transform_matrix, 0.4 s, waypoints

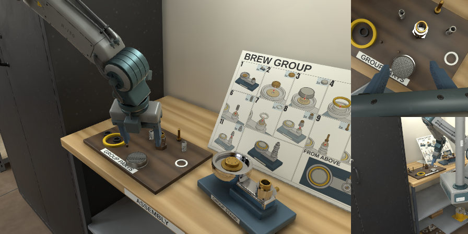R 514 196 84, 15 31 -94, 89 -45 -1, 72. Camera 412 -429 468, 26 85 -45, 96 -29 0
matrix: 0.427 0.892 0.150 0.514 0.836 -0.452 0.311 0.196 0.345 -0.007 -0.938 0.084; gripper: 0.072

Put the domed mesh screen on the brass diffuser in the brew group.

matrix: 0.394 0.905 0.158 0.502 0.841 -0.425 0.335 0.207 0.371 0.001 -0.929 0.066
